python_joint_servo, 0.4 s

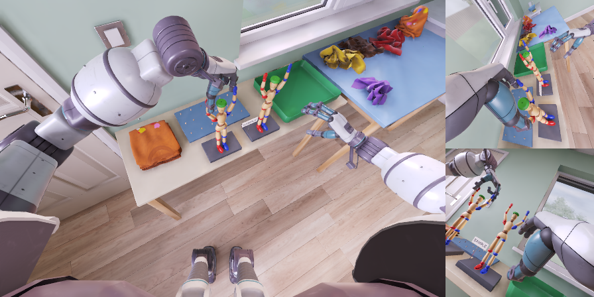R joints 12 62 -33 87 8 48 44, 581 -360 891, 56 65 -51, 34 39 86, 100, tips 22 -2 153, 34 118 154, 9 118 154. L joints 56 36 -52 128 44 -85 34, 544 7 1067, 0 0 -100, -81 59 0, 64, tips 21 -1 153, 22 -115 154, 8 -54 93. Torso joints 556. Base. Camera 109 1 1518, 47 0 -88, 1 -100 0
right.servo_j([0.211, 1.076, -0.568, 1.518, 0.146, 0.843, 0.771])
right.gripper.move(0.100)
right.move_thumb(0.022, -0.002, 0.153)
right.move_index(0.034, 0.118, 0.154)
right.move_middle(0.009, 0.118, 0.154)
left.servo_j([0.985, 0.636, -0.914, 2.231, 0.772, -1.490, 0.591])
left.gripper.move(0.064)
left.move_thumb(0.021, -0.001, 0.153)
left.move_index(0.022, -0.115, 0.154)
left.move_middle(0.008, -0.054, 0.093)
torso.move(0.556)
base.move(0.000, 0.000, 0.000)

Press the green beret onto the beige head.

right.gripper.move(0.099)
right.move_thumb(0.022, -0.001, 0.153)
right.move_middle(0.009, 0.117, 0.154)
left.servo_j([0.980, 0.639, -0.917, 2.226, 0.774, -1.476, 0.576])
left.move_thumb(0.022, -0.001, 0.153)
left.move_index(0.021, -0.115, 0.155)
left.move_middle(0.008, -0.054, 0.094)
